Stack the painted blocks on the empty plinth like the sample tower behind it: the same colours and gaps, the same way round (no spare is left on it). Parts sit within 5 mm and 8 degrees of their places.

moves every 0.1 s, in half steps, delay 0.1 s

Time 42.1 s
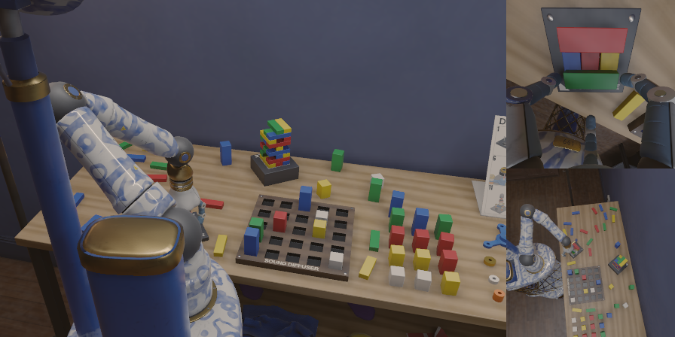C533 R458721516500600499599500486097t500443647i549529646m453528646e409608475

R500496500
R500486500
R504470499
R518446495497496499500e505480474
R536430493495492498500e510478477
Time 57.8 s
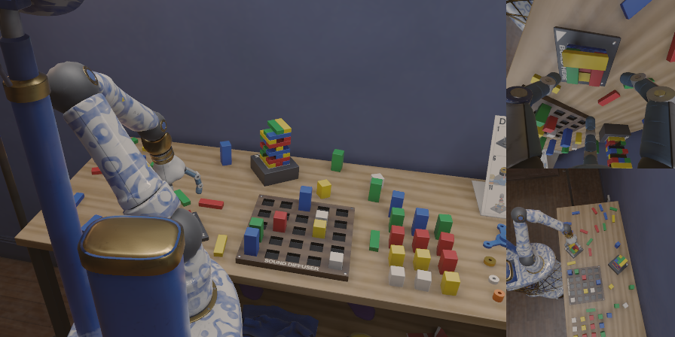C533 R451706531518598511496489599099t500442647i550529647m450528646e420593464

R444512515493464509500
R442516516493464509500
R442520518493464509500
R444522517491464510500
R442524516490466508500
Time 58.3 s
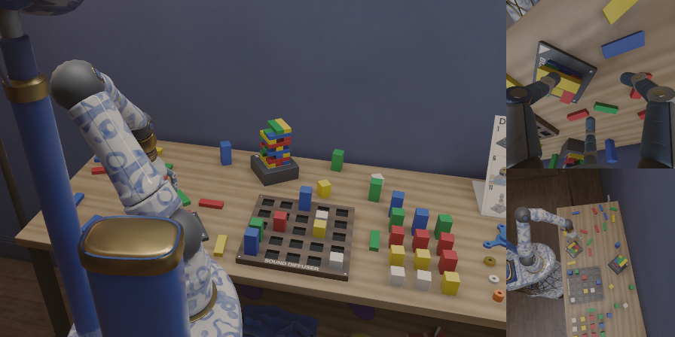C533 R437709535508599509467495594099t500442647i550529647m450529646e422594469

R442526516492466507500
R447530514492468507500
R454530513491470505500e486528531
R468528510495478504500e486524525
R481522505497488503500
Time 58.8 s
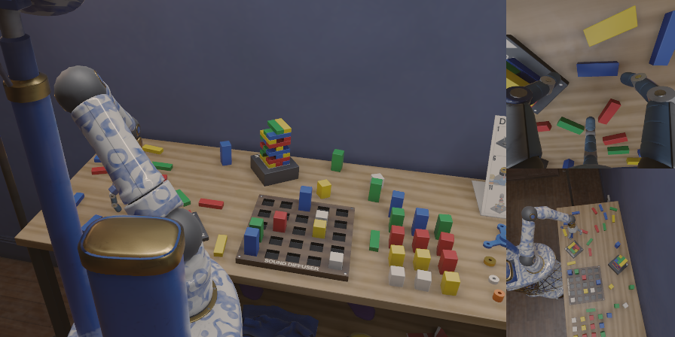C533 R420718539501600501437500578099t500442647i550529647m450529646e419600477

hold
R498504501
hold
hold
R502498499
hold
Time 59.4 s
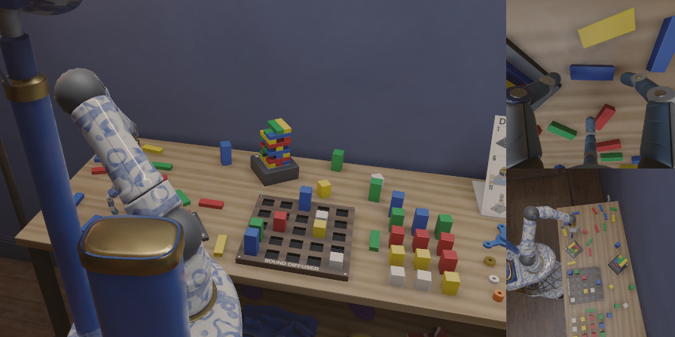C533 R419721540500600500435500576099t500442647i550529647m450529646e418603480

hold
hold
R499508503500502500500
R497516503t500504500i497499500m503499500
R497524503500502500500t500507500i496498500m505497500
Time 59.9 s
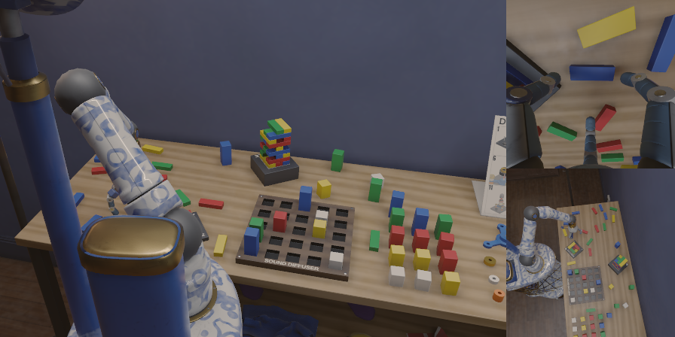C533 R418722540500600500436500577099t500442647i550529647m450529646e418603480

R499528503t500506500i496497500
R500524500t500503500i496497500m505497500
R500516500i496497500
hold
R500502500t500499500i499500500
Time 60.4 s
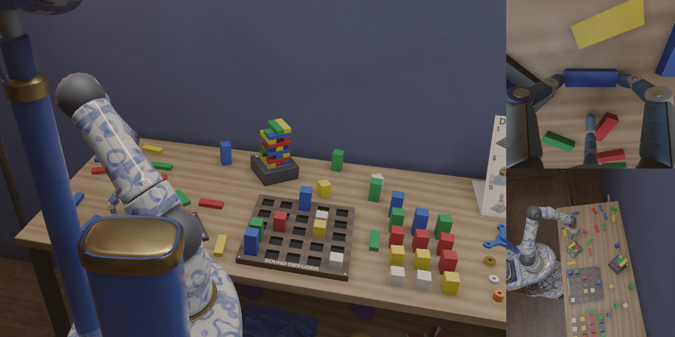C533 R418727540500600500436500577087t500448647i545526647m456525646e416606484

Rt500503500i495498500m505497500
Rt500505500i494497500m506497500
R500496500i494496500m506497500
R502484499t500506499i494495499m505497499
R506470498500502500500i496495499
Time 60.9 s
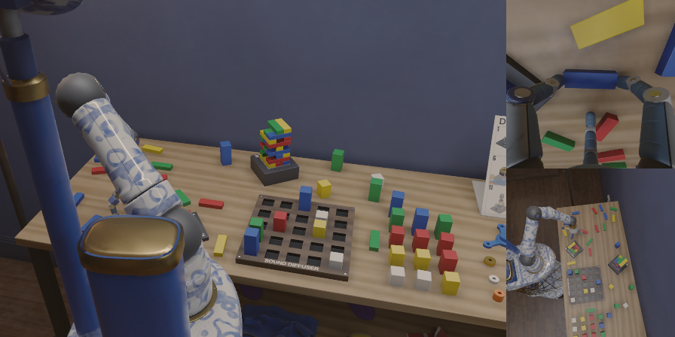C533 R418727540500600500436500577081t500449647i542526647m461523646e417606484

R522452496500514500500t500504500i497495500m500499500
R541436491500524500500t500503500i499495500m498501501e520464467
R554440486500530500500t500502500i499496500m497502501
R562452483500536500500
R567464485499538498500i498497500m498501500
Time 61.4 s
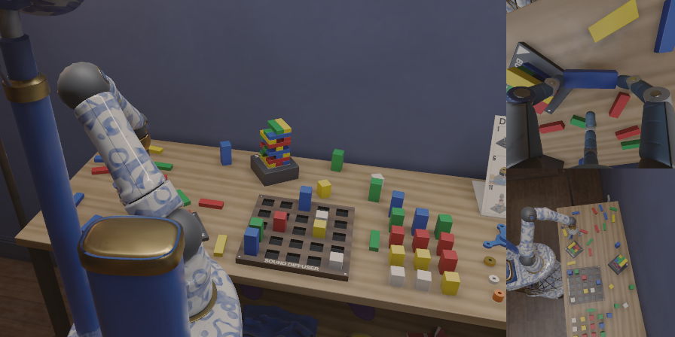C533 R428713538499600500452499588080t500449647i543526647m462522647e421598477

R566470483499538498500t500502500
R566476483499538498500i499497500m499501500
R566480483497538499500
R565486484498538501500i499498500m499501500e512492498
R565494484500538500500
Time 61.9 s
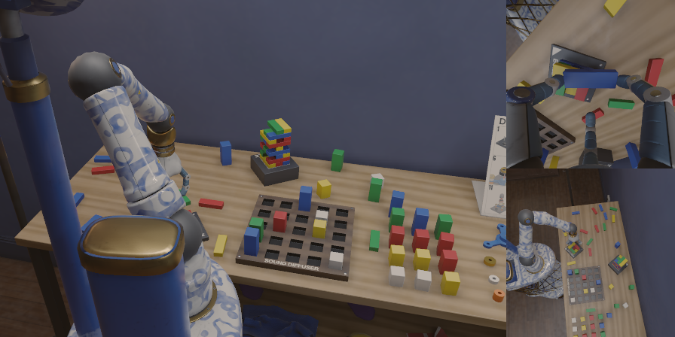C533 R446706533499600500487500599082t500449647i543525647m460523647e429592473

R559504486499534498500i498498500
R553514488499530498500t500503500i496497500m501499500
R536522493499520498500i495496500m502499500
R518522495499508498500t500504500
R506514498t500503500i497496500
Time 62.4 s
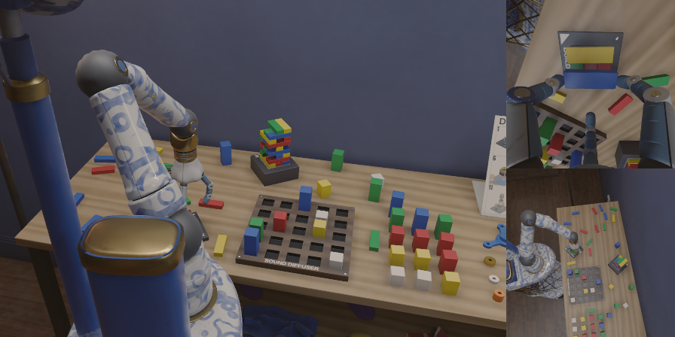C533 R460709530500600500513500599081t500449647i542526647m461523647e431592476

R502504499500502500500
Ri499497500m499500500
Rt500502500
Rm499501500
Rm499501500
hold
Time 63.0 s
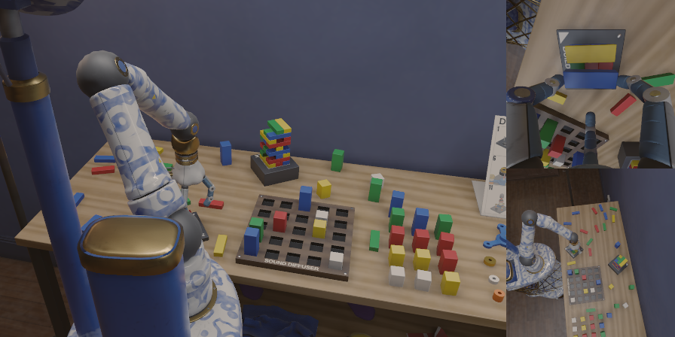C533 R460710530500600500514500599082t500449647i543526647m461523647e431593477

hold
R497506499500496500500
R496514500500494500500t500503500
R496520501i497496500m501499500
R498524501t500502500i498497500
R497522499t500501500i499499500m501500500
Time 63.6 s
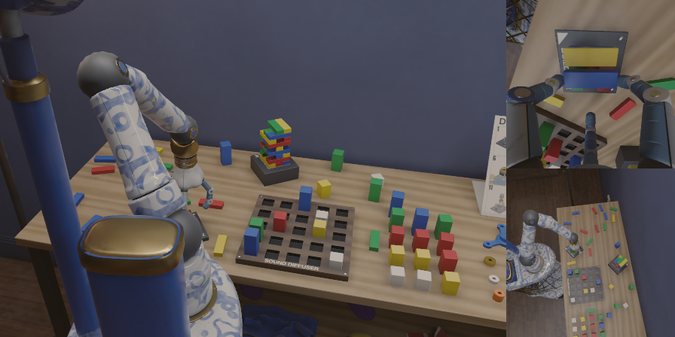C533 R459713530500600499512501599082t500449647i543526647m460523647e431594479

R497514499t500499500i501500500m499501500
R497506499t500498500i501501500m498501500
R500502500t500498500i502501500m497502500
Rt500497500i503501500m497502500
Rt500494500i505503500m493504500
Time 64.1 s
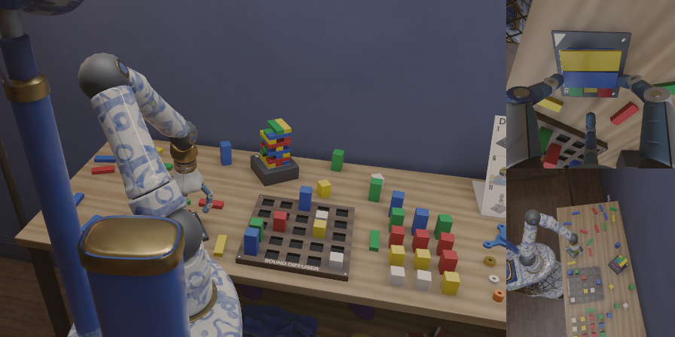C533 R459717530500600499512501599085t500447647i544527647m459524647e430595481

Rt500495500i505502500m491505500
hold
R500498500
R500486500
R500472504
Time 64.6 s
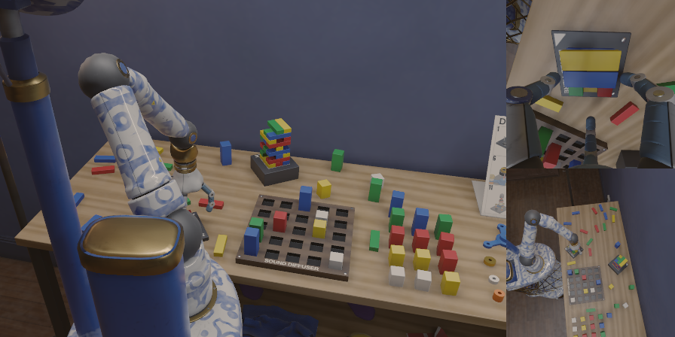C533 R459716530500600499512501599099t500442647i549529647m450529647e431595481

R498464522500496500500
R494464545500492500500e493506503
R490480574500490500500e486528531
R488500597500488500500e487544556
R489518605500486500500e492556569
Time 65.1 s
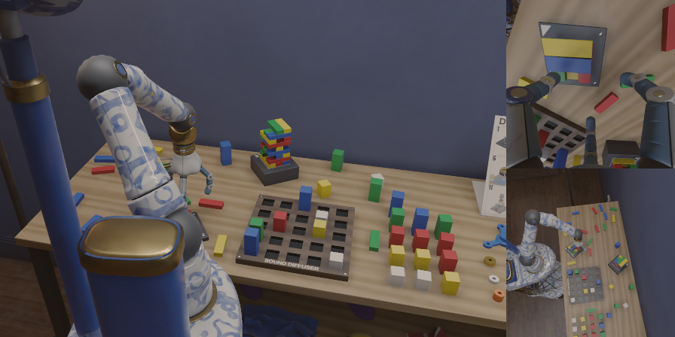C533 R457709542500600499506501600099t500442647i549529647m450529647e429597482

R488528603500486500500e497562572
R487536595503488501500e502564568
R488540582503488501500
R493534556503492501500
R497526531503496501500
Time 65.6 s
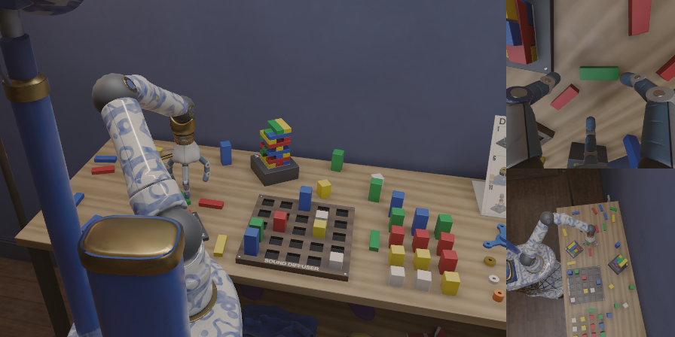C533 R454716566500600498495502600099t500442647i549529647m450529647e429614500

R498514511
hold
hold
hold
hold
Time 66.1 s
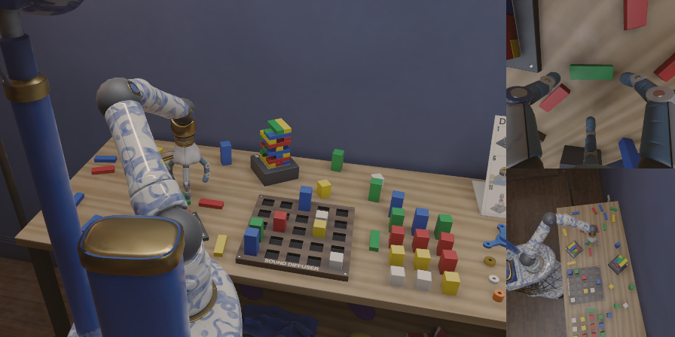C533 R454720570500600499493501600099t500442647i549529647m450529647e430617504

R501510502
R501520504500502500500t500504500i499499500m502498500
R500528504t500507500i497498500m504497500
R501532502t500506500
R500526500i497498500m505498500
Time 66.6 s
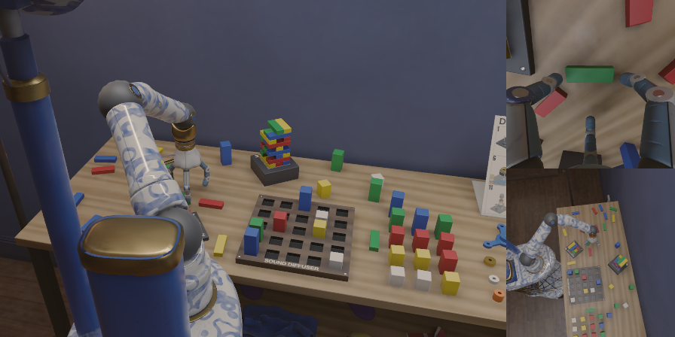C533 R454725571500600499494501600093t500446647i548528647m452527647e430620505

R500516500i496498500m504498500
hold
R500502500t500502500i497498500
Rt500501500m502499500
Rt500505499i494497499m506496499
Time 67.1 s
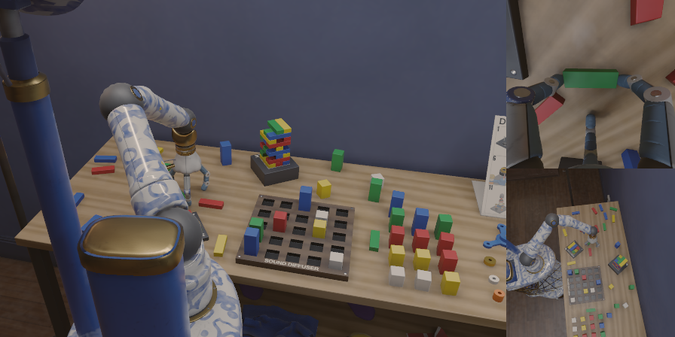C533 R454728571500600499494501600087t500448647i544526647m456525647e430622507

R500496500
R499486498t500505499i494496499m506496499
R500472496500498500500t500505500i495495500m504498500
R500460489500490500500t500504500i498495500m501500501
R499454481500480500500t500503500m499501501e496464474
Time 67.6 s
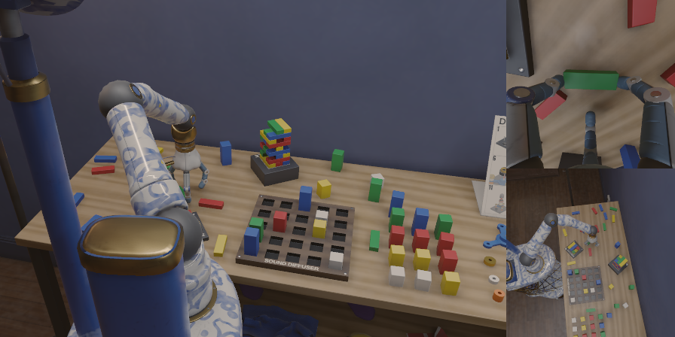C533 R454724570500600500492500600078t500450646i542527647m463521646e430620505

R498458471500470500500t500502500i499496500m498501501e497462469
R496466467500464500500m498501500
R500470466500464500500i499497500m498501500
R497474465498464501500t500502500
R495478465498464501500
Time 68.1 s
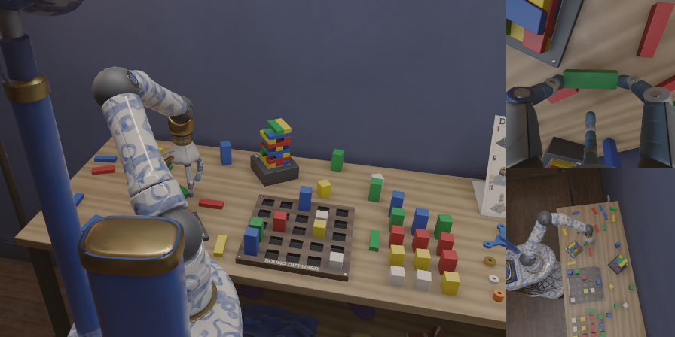C533 R453714562500600501463499593081t500450647i543526647m461522647e431609497

R498480467500464500500
R499482464499464498500i499498500m499501500
R497484465497464499500
R495486465498464501500
R498486467498464501500e509476473
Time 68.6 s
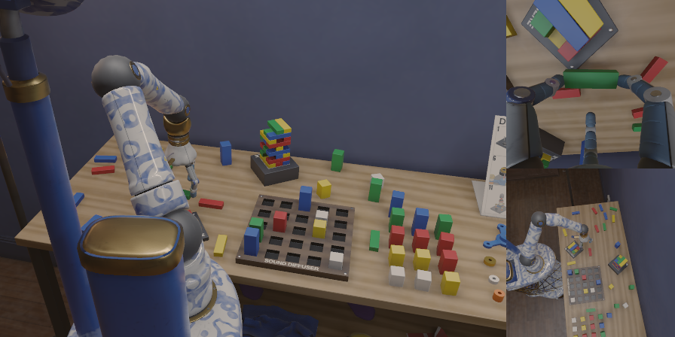C533 R452709552500600500433500574082t500450647i544526647m460523647e434599489

R497488465498464501500e507478474
R497490465500464500500
R498490467500464500500i498497500
R497490465498464501500
R497492465498464501500
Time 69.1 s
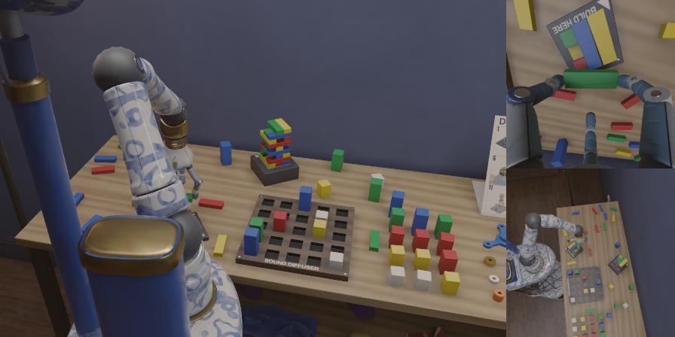C533 R451706543500600500412500547082t500450647i544526647m460523646e438592482

R498494467500464500500
R497498469500466500500
R498502473497472499500
R499506481497480499500
R498508488500488500500
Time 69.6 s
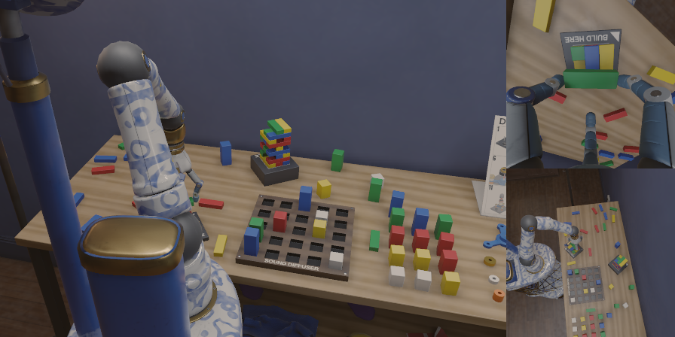C533 R451705534500600500402500518082t500449647i544526647m460523646e443587475

R500506494
hold
hold
hold
hold
R498506501500498500500
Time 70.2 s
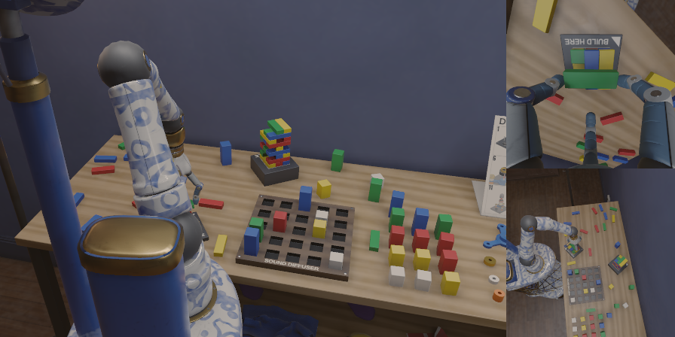C533 R451706533500600500401500514082t500449647i544526647m460523646e443587475

R499516503
R499524503500498500500
R498526501t500501500i499498500
R500520500i499499500
R500514500t500499500i501500500
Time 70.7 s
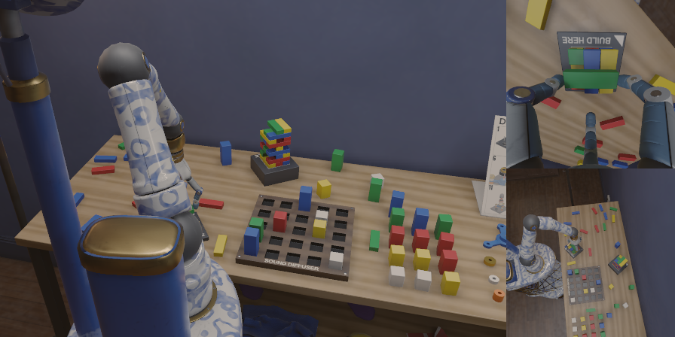C533 R450712534500600500401500513082t500449647i544526647m460523646e442589478

R500506500t500499500i501501500m499501500
R500502500t500498500i502501500m498501500
Rt500497500i503501500m497502500
Rt500494500i505503500m493504500
Ri505502500m491505500
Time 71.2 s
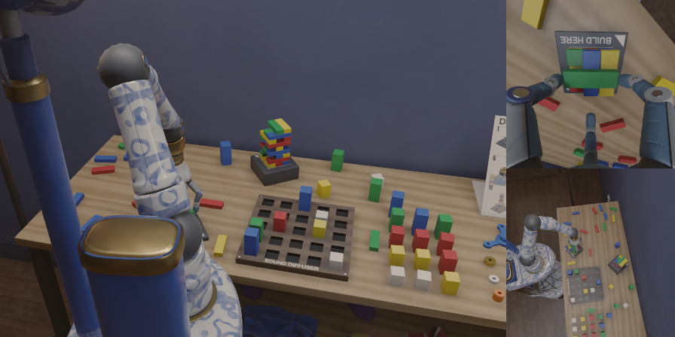C533 R450713534500600500401500513087t500447647i546527647m458525647e441590480

hold
hold
R500488500
R497476503500498500500e497494486
R482474515500494500500
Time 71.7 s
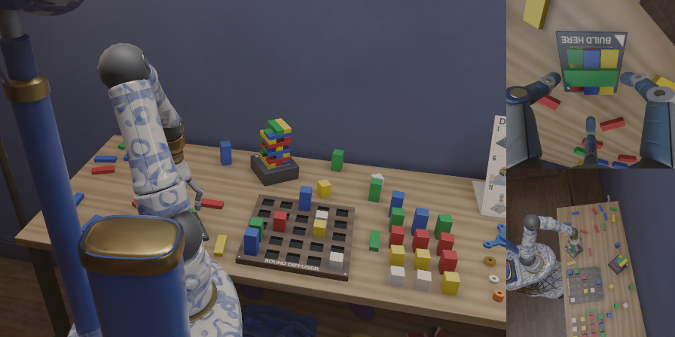C533 R450711534500600500401500513099t500442647i550529647m450529647e442590479

R465480532500490500500
R445488553500482500500
R431496567500478500500
R425506573500476500500
R423512574500476500500
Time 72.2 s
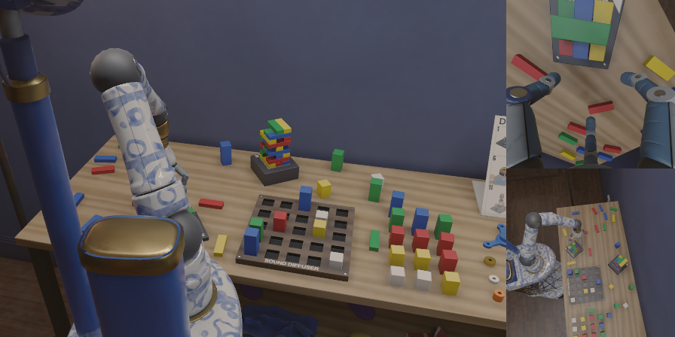C533 R437708546500600499400500498099t500442647i550529647m450529647e437593482

R423518574501476502500e462554547
R428526570501476502500
R436536563503478501500
R447544552503484501500
R467538532503490501500
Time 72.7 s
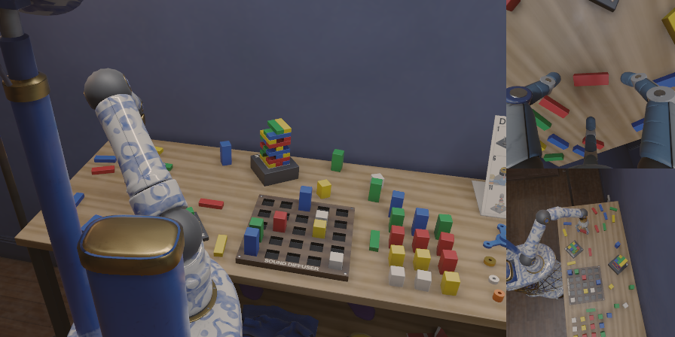C533 R419714564501600499402501478100t500442647i550529647m450529647e427609495

R486528514
R497514503501498502500
hold
hold
hold
hold
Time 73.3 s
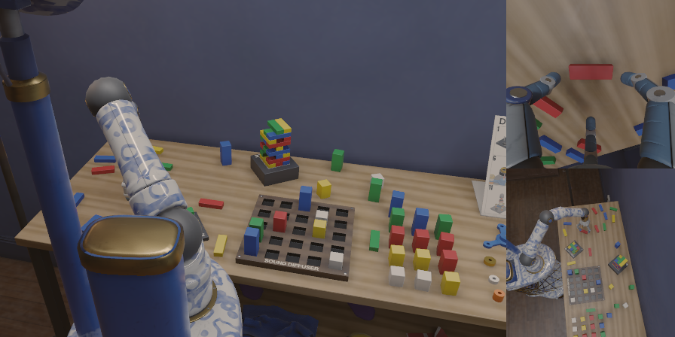C533 R414720568500600499404500473100t500442647i550529647m450529647e425615500

R500510500
R500520500t500504500i498499500m502498500
R500528500t500507500i496498500m504497500
R500530500501498502500t500506500
R500524500t500503500i496498500m505498500
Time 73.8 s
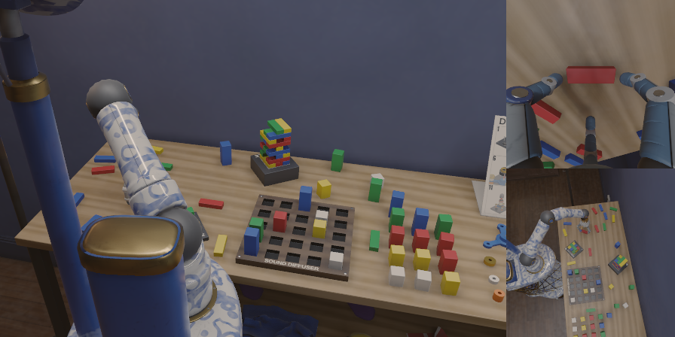C533 R414724568500600499404500473095t500445647i549528647m451528646e425617501

R500518500i496498500m504498500
Ri496498500
Rt500499500i500500499m500499500
Rt500504500i496497500m505497500
Rt500505500i495496500m506496500
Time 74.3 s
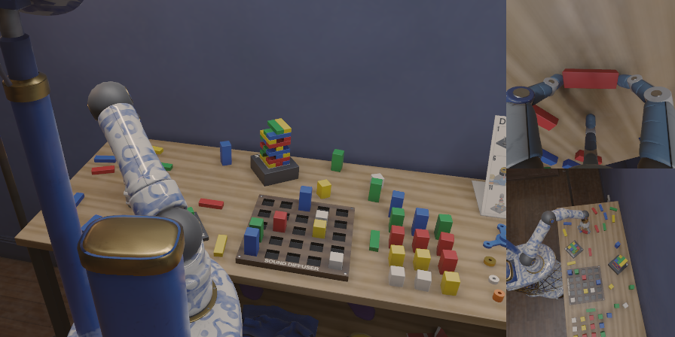C533 R414728568499600500404499473087t500448647i544526647m456525646e425619502

R500498500t500506500i494496500
R500488500t500506499i494496499m505497499
R503476497i495496499
R515466484500504500500t500504500i497496500m501500500e500472478
R529460470499510498500t500503500i499495500m498501501
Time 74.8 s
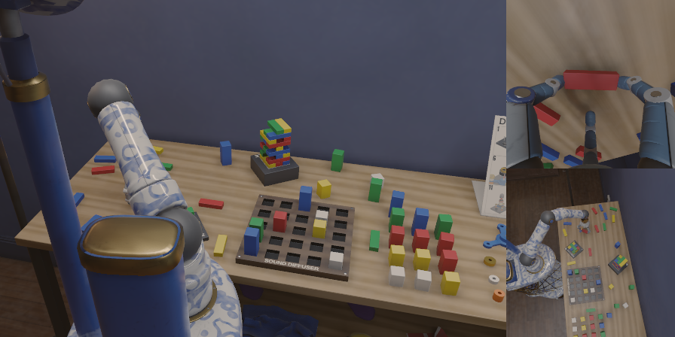C533 R415725567499600500404499473078t500451646i542527646m463521646e426617501

R542452454499514498500t500502500i499496500m497502501
R556450440500518500500i499496500
R562452433500520500500t500502500i499497500m498501500
R564456431497520499500t500502500
R565460430497520499500m499501500
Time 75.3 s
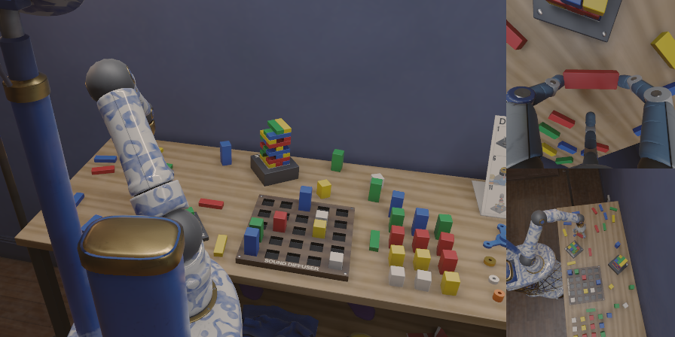C533 R427713555499600501401499486081t500450647i544526647m461523647e431601489

R565464428497520499500
R567468428497520499500t500502500
R569474427499522498500e536458443
R562488433499520498500i499498500e530470454
R551500444497516499500m499500500
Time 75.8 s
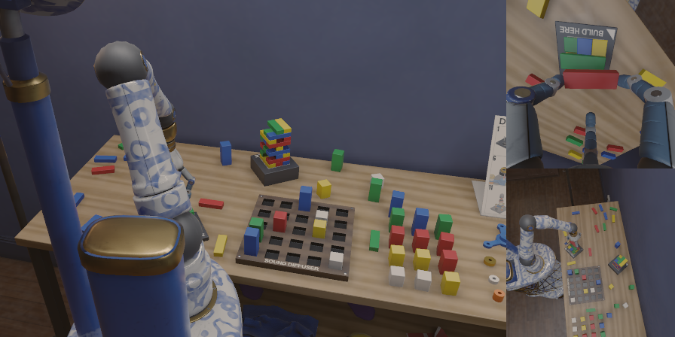C533 R447704533499600501400499508082t500450647i544526647m460523647e442587474

R532512466497510499500
R516516485i498498500
R507512495i497497500m501500500
R502504499
Rt500503500
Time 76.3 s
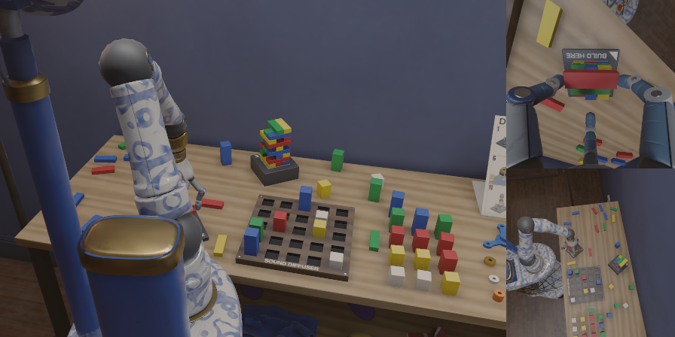C533 R453706527500600500401500514082t500450647i544526647m460523647e445585471

hold
Rt500502500
hold
Ri498498500m499500500
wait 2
R500508500
R501516502500498500500
R501522502
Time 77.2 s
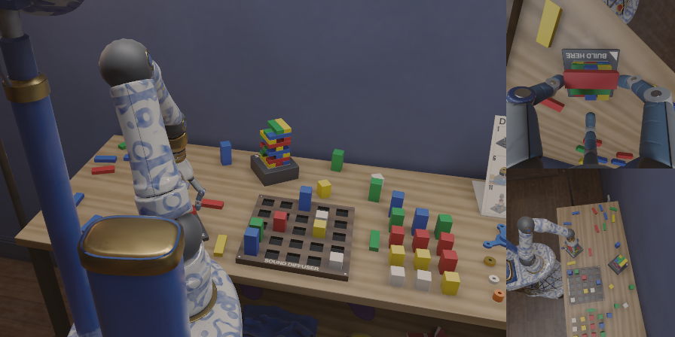C533 R453707527500600500401500514082t500450647i544526647m460523647e445585471

R501526502
R499522503t500501500i499499500
R498514501t500499500i501500500
R500506500t500498500i501501500m499501500
Rt500498500i502501500m498501500
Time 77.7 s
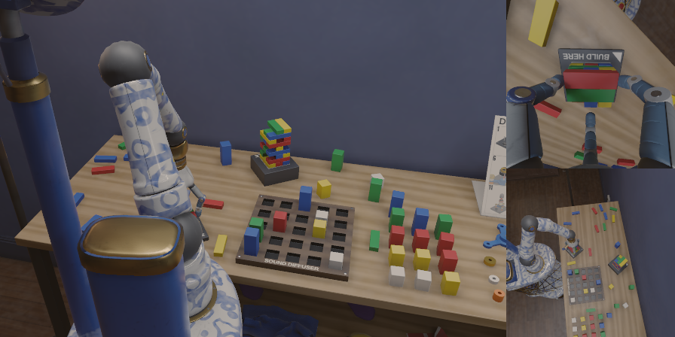C533 R453713527500600500401500513083t500449647i544527647m460523647e443588476

Rt500497500i503501500m497502500
Rt500494500i505503500m493504500
Ri505502500m492505500
Rm493504500
hold
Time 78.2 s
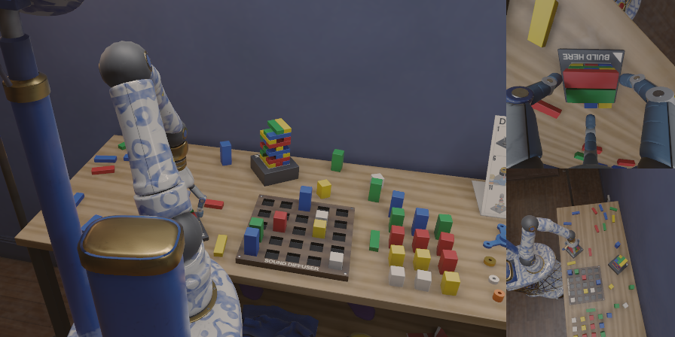C533 R453713527500600500401500513095t500443647i548529647m454527647e443588476

R500490500i501500500
R498476501
R486460503500496500500
R467450504500490500500
R439456508500480500500
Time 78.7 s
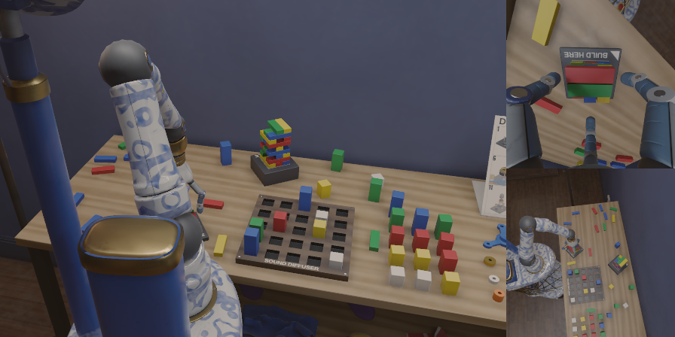C533 R452708527500600500401500512099t500442647i550529647m450529647e444586473

R414474511500472500500e475502486
R398492513500468500500e461510500
R392506513500468500500e456518508
R394514513501468502500e454524515
R396520514501466502500
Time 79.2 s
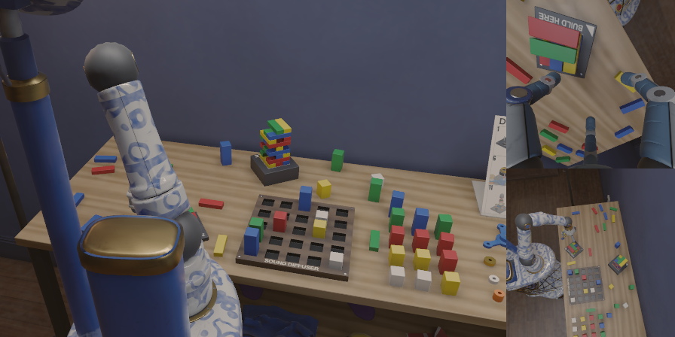C533 R431702530501600500401501489099t500442647i550529647m450529647e437587469

R396526514501466502500
R397530511501468502500
R399532511501468502500
R402536512501470502500e446546522
R409538513501472502500
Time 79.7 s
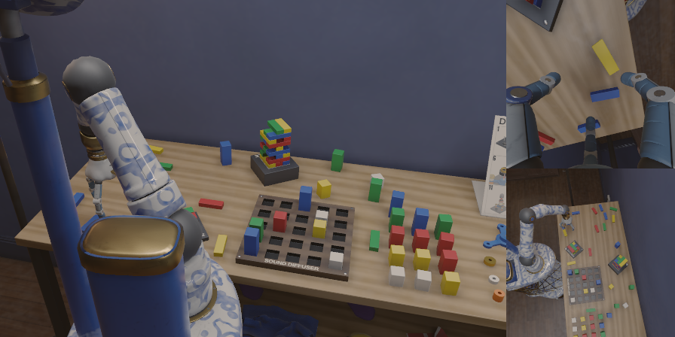C533 R399710533501600500410501456099t500442647i550529647m450529647e424596475

R416540510501474502500
R439534508501480502500
R464528505501488502500
R484516504
R496506501501498502500
